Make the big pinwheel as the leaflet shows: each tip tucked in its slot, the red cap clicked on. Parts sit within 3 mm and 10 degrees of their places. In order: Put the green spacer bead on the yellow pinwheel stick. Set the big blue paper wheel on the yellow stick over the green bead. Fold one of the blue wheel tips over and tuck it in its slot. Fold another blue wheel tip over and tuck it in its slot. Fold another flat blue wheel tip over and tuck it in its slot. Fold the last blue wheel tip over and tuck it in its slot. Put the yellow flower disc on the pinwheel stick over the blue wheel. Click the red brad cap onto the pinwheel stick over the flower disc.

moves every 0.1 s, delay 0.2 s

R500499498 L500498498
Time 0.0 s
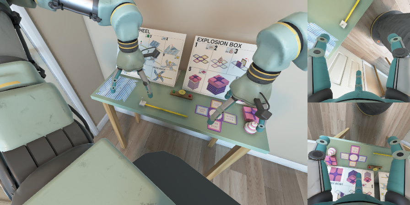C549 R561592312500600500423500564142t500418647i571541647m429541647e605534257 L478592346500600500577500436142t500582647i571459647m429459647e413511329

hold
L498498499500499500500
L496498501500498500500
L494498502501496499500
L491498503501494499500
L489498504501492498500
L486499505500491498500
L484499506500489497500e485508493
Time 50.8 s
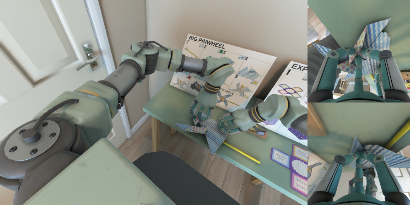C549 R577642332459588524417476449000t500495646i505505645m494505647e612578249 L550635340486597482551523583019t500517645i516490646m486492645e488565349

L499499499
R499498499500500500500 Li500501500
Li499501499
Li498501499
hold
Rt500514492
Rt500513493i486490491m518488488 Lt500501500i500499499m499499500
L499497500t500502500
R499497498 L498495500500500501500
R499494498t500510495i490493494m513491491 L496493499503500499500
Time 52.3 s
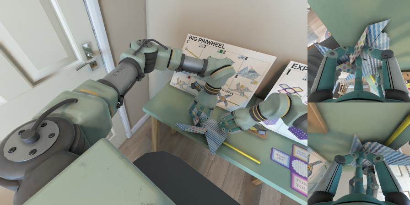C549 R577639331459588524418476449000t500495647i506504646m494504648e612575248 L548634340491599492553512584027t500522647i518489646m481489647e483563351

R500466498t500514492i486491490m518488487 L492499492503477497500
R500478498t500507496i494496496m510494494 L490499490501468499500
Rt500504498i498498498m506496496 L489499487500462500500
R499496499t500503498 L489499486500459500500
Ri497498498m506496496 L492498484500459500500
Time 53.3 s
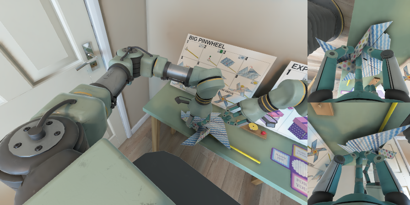C549 R577626331459588524417476450000t500494647i507505646m494505648e614568248 L542634331501600500475500597027t500522647i518489646m481489647e475571352

R499498499m506497497 L503499483500459500500
R499498499500501500500 L505499483500459500500
L505499486500465500500
Rt500503498 L505498489500473500500
L503493493499484500500
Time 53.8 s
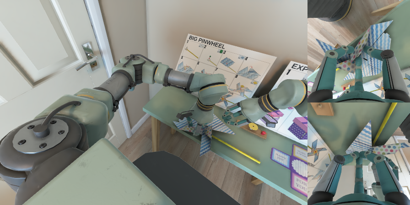C549 R577626331459588524417475450000t500494647i507505646m494505648e614568248 L543634324501600500421500561027t500522647i518489646m481489647e478579349

L501486496
R499500498 L498476500500503500500
R499501498 L495468503501514499500
R499502499 L491471508503528498500
R500503499 L486481512503542497500
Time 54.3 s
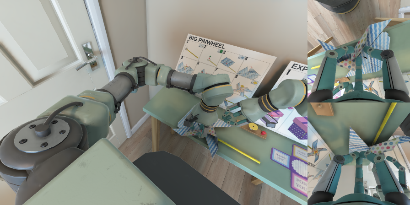C549 R577626331460588524417475451000t500494647i507505646m494505648e615568248 L544629322501600500412501547027t500522647i518489646m481489647e479576350

L483492515504552497500
R499502499 L481498517504556497500
R499502499 L481500516504558497500
R499502499 L481500516504558496500
R500502499 L481499516504558496500
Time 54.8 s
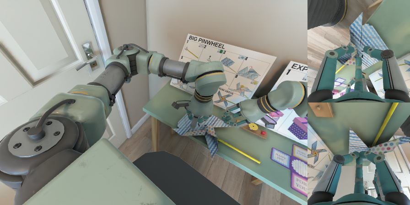C549 R577627331460588524417475451000t500494647i507505646m494505648e614569248 L539624327505600503451500587027t500522647i518489646m481489647e472568353

R500502499 L481499517505558496500
Ri496498498 L483499515504552496500
R500501498 L487499512503542497500
R500500498 L491499507502527498500
L496499503502514499500
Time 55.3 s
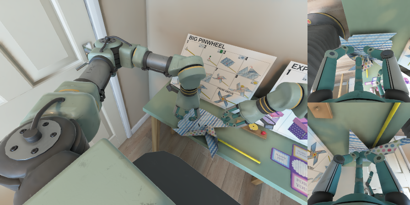C549 R577629331460588524417475451000t500494647i507505646m494505648e614570248 L532624334513599501531495595027t500522647i518489646m481489647e457563354

hold
hold
hold
R499506500500498500500 L494501500498499496500t500502500i502499501m498499500
R498513502500496500500 L488504502495497492500
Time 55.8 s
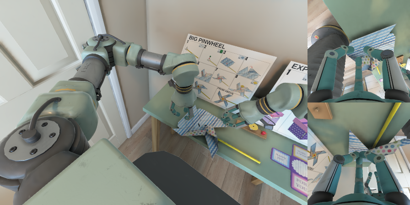C549 R577629331460588524417475451000t500494647i507505646m494505648e614570248 L530624336515599500553492585027t500522647i518489646m481489647e453562354

R497520503500494500500 L480508504492495487500i502499500
R497521504500494500500 L477510505491494484500
R498519502 L475512505490494483500
R499516501 L476514504491494482500
R500514499 L480520501492494484500
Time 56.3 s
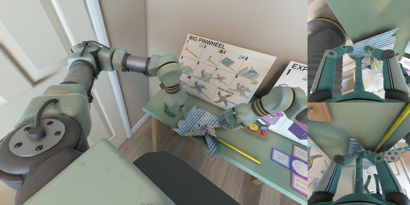C549 R577636333458588521420475445000t500494647i507505646m494505648e612573250 L524627337529595492547493588031t500524647i520488647m480488647e440566352

R500512498 L486525499494495486500
R500510498 L494528496497497491500
R500507498 L501526496
L506516496
R500502498 L507505498500500501500
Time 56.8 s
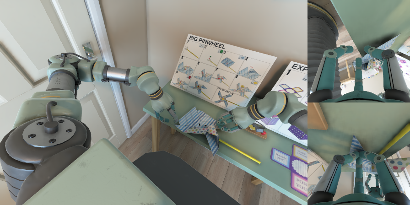C549 R577642333458588521420475445000t500494647i506505645m494505648e610577251 L518638338549586486540492591032t500524647i520488646m479488647e421574344

Rt500508496i491494496m511493493 L507494500500501506500
Rt500513493i486491491m517489488 L506489501499502511500
Rt500514492i485490490m519489486 L508486502499503516500
Rm519489487 L509485502499504520500
L513485501499504522500
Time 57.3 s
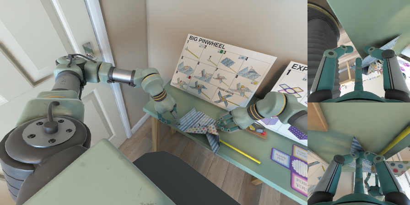C549 R577642333458588522420476445000t500495646i505505645m494504647e610577251 L521637338540591485542497591031t500524647i521488646m480488647e428574347

Rt500514493 L516485501500504521500m497501500
Rm519488487 L518488501500503516500
L518492500500501508500m494502501
Ri485490490 L515497499500499496500m495502501
L512502499501497484500
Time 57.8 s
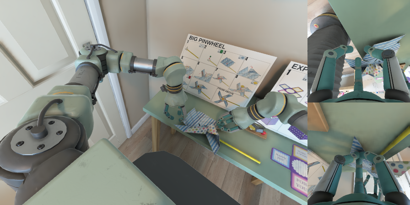C549 R577642333458588522420476445000t500495646i505505645m494505648e610577251 L525633339516597482545509589031t500524647i521488646m481487646e444569352

L509505498502495475500
L508506498502494469500
L508506498502493466500m500499500e450526481
L508506498501493465500m501499500e452524479
L509506498501493465500
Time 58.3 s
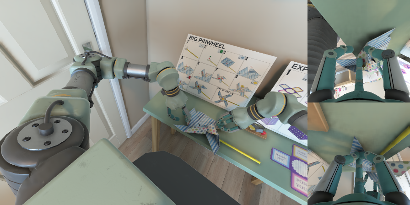C549 R577642333458588522420476445000t500495646i505505646m494505648e610577251 L532635339547587486540493591033t500524647i521488646m478489647e434577348

L509506498502494467500
L510504498502495473500
L510502498501497481500
L511498499500499494500m501500500
L511495500500501505500
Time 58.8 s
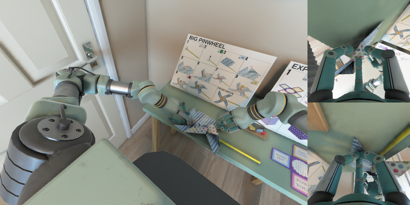C549 R577642333458588522420476445000t500495646i505505646m494505648e610577251 L536637339580560493526477594032t500524647i521488646m479488647e421586340

L513493501500503517500
L513492500499505525500
L514491500499506530500
L514491500499506532500
L514493500499506533500
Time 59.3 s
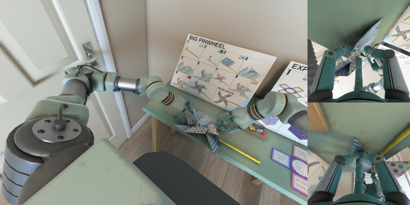C549 R577642333458588522420476445000t500495646i505505646m494505648e610577251 L541635339565576489534485593032t500524647i521488647m480488646e433583346

L514494500499506533500
L514495499499506531500
L513496499499505529500
L512498499499505526500i498501500
L511499498499504523500
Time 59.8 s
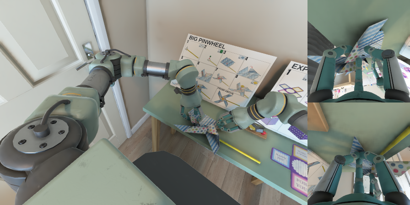C549 R577642333458588522420476445000t500496646i505505646m494505648e610577251 L545634340527595483544503590033t500524647i522487647m479488646e456574352

L508500498500503517500
L505499498500502510500i497502499
hold
hold
hold
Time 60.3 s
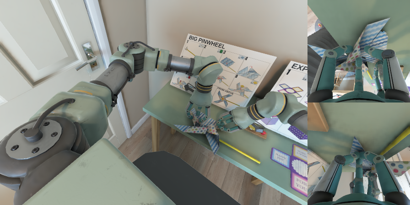C549 R576642333458588522420476445000t500496646i505505646m494505648e609577251 L547634340501598481546516587032t500524647i521488647m479488646e477567352

Lt500496500m503502500
Lt500496499i495502498m504502499
Lt500492497i489506496m510505496
Lt500489494i484509492m514508492
Li485508492m513507493
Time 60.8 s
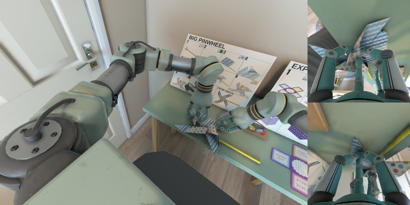C549 R577642333458588522420476445000t500496646i505505646m494505648e610577251 L548634340500598481546517587024t500520646i518490646m483490646e478566352

L501500500500501504500t500493498i489506495m509505496
L503501501500502507500t500500501i495502498m503500500
L504502500500502509500t500504502i499500500m498497502
L504503499500502509500t500505502i499501500
L503503499500502508500t500504502i500501500m496496503
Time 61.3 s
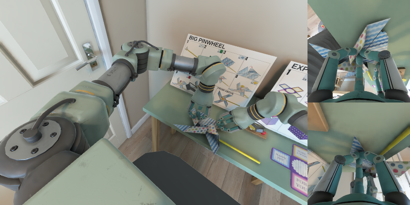C549 R577642333458588522420476445000t500495646i505505646m494505648e610577251 L548634340495598481546519587007t500511642i512492644m491497641e480566351

L502503498500501507500t500506503i505499503m493495504
L501502498500501505500i505499503
L500502498
L499500499500501502500i502499501
L499499499
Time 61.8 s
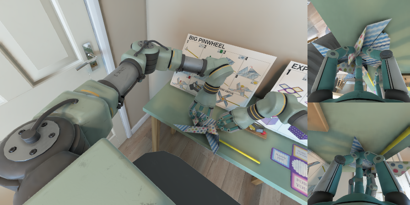C549 R577642333458588522420476445000t500496646i505505646m494505648e609577251 L549636340485597481545524586024t500520646i518490647m484491646e488564349

Li499500500
hold
R499499499500500500500 Li499501499
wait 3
Li499500500
R499498498 L499498499t500502500i501499500m498499500
L498496499500500501500
R500496498 L497494499502500500500t500501500
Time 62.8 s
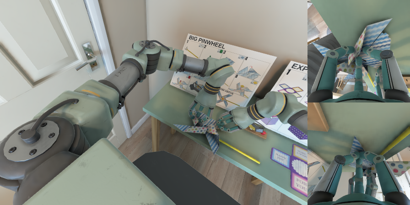C549 R576642333458588522420476445000t500495646i505505646m494505648e609577251 L548636340484597481546525585025t500521646i518490647m483490646e489564349

R500492499t500514492 L496493497506500496500
R500486499 L495494495511500491500
R499479499 L494495494514500486500
R499472498 L494496493515498486500
R499464498 L493498492511490490500
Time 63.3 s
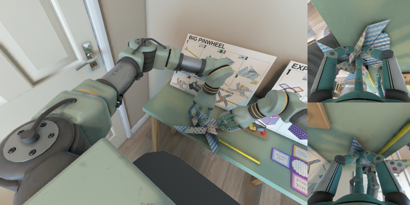C549 R576640333458588522420475445000t500495647i506505646m494505648e610576251 L547634339489599489547515587027t500522646i519489647m481490646e486563350

R500462498t500513493i486490491m518488488 L492499491505480495500
R501471498t500506497i494495497m510493494 L491499489501468498500
R500485498500501500500t500503498i498498498m506496496 L490499487500460500500
R499494497500502500500i498498498m506496496 L490499484500456500500
R499497497500503500500 L491499482500454500500
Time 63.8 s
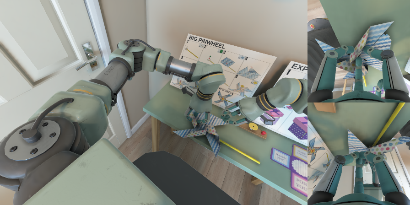C549 R577627333458588522420476445000t500494647i506505646m494505648e613568250 L544634336501600500518500598027t500522646i519489647m481490646e476566352

L493498481500453500500
R500498497500502500500t500504498 L496499480499453501500
R500498496500502500500 L499499480499453501500
R500498496500503500500 L501499480500454500500
R500498496500503500500m506497497 L504499481500454500500
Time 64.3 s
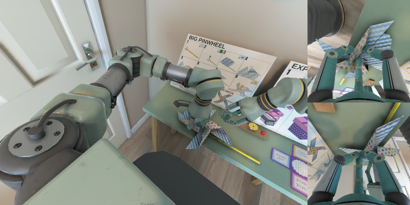C549 R577626332459588523418476447000t500494647i507505646m494505648e613568250 L542634329500600500459500591027t500522646i519489647m481490646e475570352

R500498497 L505498482500456500500
R500498497500502500500t500503498 L506499486500465500500
L504497490500476500500
R499499498 L502490494500487500500
R499500499 L500481498500497500500
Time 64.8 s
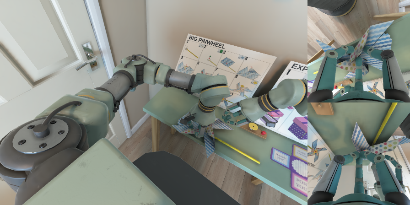C549 R577626332460588524417475451000t500494647i507505646m494505648e614568248 L544634322500600500413500549027t500522646i519489647m481490646e479578349

R499501499 L497471502501508499500
R499502499 L493468505502520499500
R499502498 L488476510502535498500
R499502498 L484487513503548497500
R500502499 L482496516504555496500
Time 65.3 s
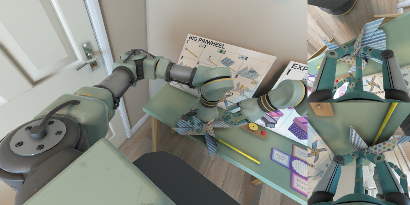C549 R577627332460588524416475451000t500494647i507505646m494505648e614568248 L543625323501600501417500556027t500522646i519489647m481490646e479573350

R500502499i496498498 L481499517504558496500
R499502499 L481499517504558496500
R499502499 L481499516504558496500
R500502499 L481499516504558496500
R500502499 L482499515504555496500
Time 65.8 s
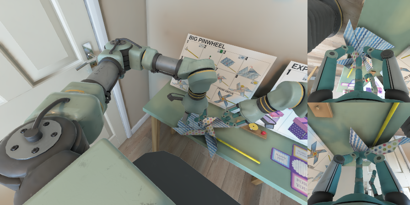C549 R577628331460588524416475451000t500494647i507505646m494505648e614569248 L535624331509600502491499600027t500522646i519489647m481490646e464564354

L485500513504547497500
R500501498 L489499510503535498500
L494499505502521499500
R500499498
hold
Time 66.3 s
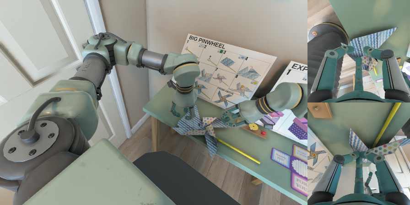C549 R577629331460588524416475451000t500494647i507505646m494505648e614570248 L529624336514599499551493586027t500522646i519489647m481490646e454560354

hold
hold
R499506500501499500500 L494501501498499496500t500502500i502499500m498498500
R499513501501497500500 L488505503496497491500
R498520502500496500500 L481509505493496487500t500502500
R498521502500496500500 L478511506491495484500
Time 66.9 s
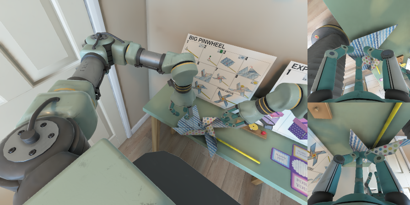C549 R577630332460588524417476450000t500494647i507505646m494505648e614570248 L528624337516599498553493585029t500522646i520489647m481489646e452560354

R498520501 L476512506490495482500
R499516500 L477514506490495482500
R500514499500499500500 L481519503492495484500
R501512498 L487525500494496486500
R501510498 L495528497497497490500
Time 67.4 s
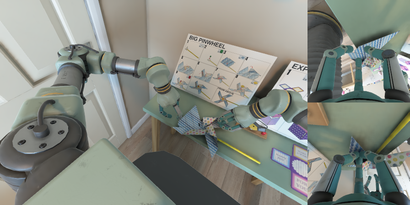C549 R577639333458588523419475447000t500494647i507505646m494505648e611576250 L520631339541590487544493589032t500524647i521488647m479488646e426569347

R500507498 L502527496
R500504499 L506516496500500499500
Rt500508496i492495496m511493493 L507504498500501502500
Rt500512493i487491492m517490488 L506494500500501506500
Rt500514492i485490490m519489486 L506489501500502511500
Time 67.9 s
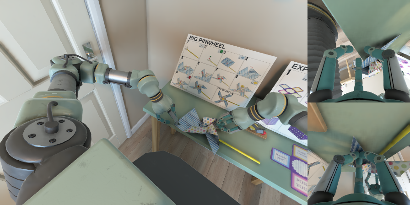C549 R577642333458588522419475446000t500494646i506505645m494505648e611577251 L520640338549586485542492591032t500524647i521488647m479488646e422574344

Rm519489487 L507486501500503516500
L510484501500504520500
Rm519488487 L513484501500504522500m498501501e554481518
Rt500514493 L516485501500504521500m497502501
Ri485490491 L518488501500502516500
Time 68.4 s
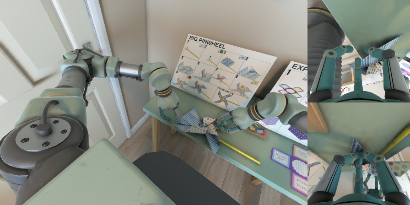C549 R577642333459588523419476446000t500495646i505505645m494504647e611577251 L522635339528594483546502589031t500524647i521488647m483486645e436570350

L519492500500501508500m494503502
L516497499501499496500m493503502
L512502499501497485500
L509505498501495475500
L508506498501494469500
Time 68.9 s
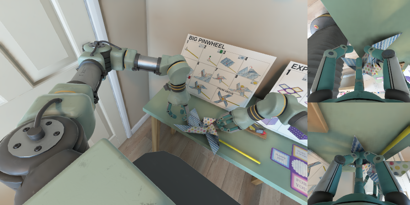C549 R577642333458588523419476446000t500495646i505505646m494505648e610577251 L529633340521596483547505588032t500524647i521488647m478489647e446568353

L508506498501494465500m499500500
L508507498501493465500m500499500
L509506498501493465500
L509506498501494467500
L510504498501495473500
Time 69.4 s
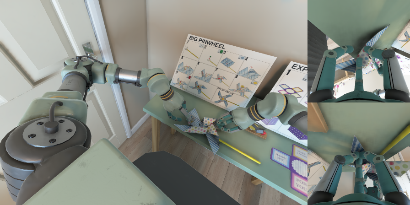C549 R577642333459588523419476446000t500495646i505505646m494505648e611577251 L534636340564576488536484592032t500524647i521488647m478489647e427580345

L510503498500497482500m500499500
L511498499500499494500
L512495499500501505500
L513492500500503517500
L514492500500505525500m500500499
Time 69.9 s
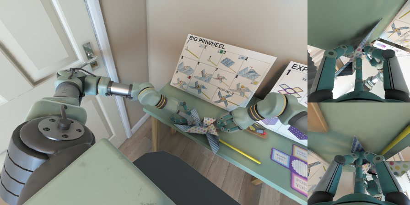C549 R577642333459588523419476446000t500495646i505505646m494505648e611577251 L538637340580559491528477593032t500524647i521488647m478488647e422586341

L514491500500506530500
L514492500500506532500m501500500e564471525
L514492500500506533500e570470521
L514493500500506533500e574469516
L513494499500505531500i497501499e572470510
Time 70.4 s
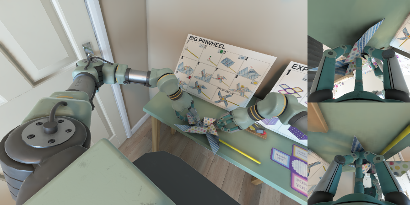C549 R577642333458588523419476446000t500495646i505505646m494505648e610577251 L543635340553584486541490591033t500524647i522487647m479488646e439579349

L513496498500505529500e572473504
L512498498500505526500
L511499498500504524500i496501499
L508500498500503517500
L505500498500502510500
